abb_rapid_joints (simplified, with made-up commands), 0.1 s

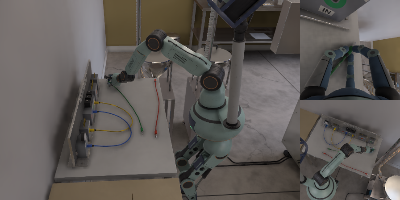R joints 27 52 93 40 -31 42, 584 -411 869, 52 -66 -55, -51 -75 42, 13, tips 0 -12 149, 13 8 147, -14 10 149. Torso joints 282. Base. Camera 437 1266 1856, -7 -82 -57, -100 7 2
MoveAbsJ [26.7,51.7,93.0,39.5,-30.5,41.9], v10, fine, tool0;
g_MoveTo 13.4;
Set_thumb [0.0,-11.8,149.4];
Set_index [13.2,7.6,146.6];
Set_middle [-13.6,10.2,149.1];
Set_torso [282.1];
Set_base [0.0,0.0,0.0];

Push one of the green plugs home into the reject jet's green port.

MoveAbsJ [26.8,51.8,93.0,39.5,-30.5,41.9], v10, fine, tool0;
g_MoveTo 0.0;
Set_thumb [0.0,-7.4,148.0];
Set_index [13.1,7.5,146.7];
Set_middle [-5.5,1.8,144.7];
